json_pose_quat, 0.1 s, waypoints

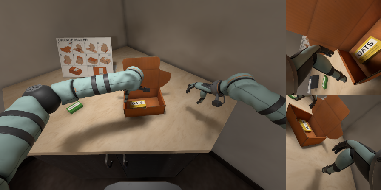R 493 -252 152, 18 10 -98, 85 49 20, 60, tips 13 3 105, 18 76 106, 3 76 105. L 532 99 128, -5 28 -96, -97 -25 -3, 78, tips 13 6 105, 18 -85 106, 3 -84 105. Base. Head 0 41. Camera 106 -2 542, 72 0 -70, 0 -100 0
{"right": {"position": [0.493, -0.252, 0.152], "rotation": [0.052, 0.497, 0.862, 0.086], "gripper": 0.060, "thumb": [0.013, 0.003, 0.105], "index": [0.018, 0.076, 0.106], "middle": [0.003, 0.076, 0.105]}, "left": {"position": [0.532, 0.099, 0.128], "rotation": [0.096, -0.783, 0.605, 0.103], "gripper": 0.078, "thumb": [0.013, 0.006, 0.105], "index": [0.018, -0.085, 0.106], "middle": [0.003, -0.084, 0.105]}, "base": [0.000, 0.000, 0.000], "head": [0.000, 0.717]}

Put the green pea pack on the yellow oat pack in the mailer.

{"right": {"rotation": [0.052, 0.496, 0.863, 0.085], "gripper": 0.059, "thumb": [0.013, 0.004, 0.105], "middle": [0.003, 0.075, 0.105]}, "left": {"position": [0.510, 0.172, 0.130], "rotation": [0.075, -0.829, 0.548, 0.083], "index": [0.018, -0.085, 0.105], "middle": [0.003, -0.085, 0.105]}, "head": [-0.010, 0.712]}
